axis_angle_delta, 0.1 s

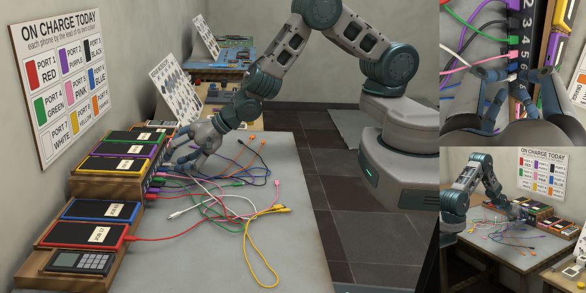R 668 -48 57, 77 3 -64, 48 -69 54, 40, tips 0 -30 157, 30 0 157, 0 29 157, -30 0 157. Base. Camera 433 862 530, 11 -90 -42, -99 -12 0

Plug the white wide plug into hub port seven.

position: 0.1 -0.1 -0.5; rotation: 0.77 -0.47 -0.42 0.2; gripper: 3.1; thumb: 0.0 0.4 0.0; index: -0.5 0.0 0.0; middle: 0.0 -0.5 0.0; ring: 0.5 0.0 0.0
base: 0.0 0.0 0.0
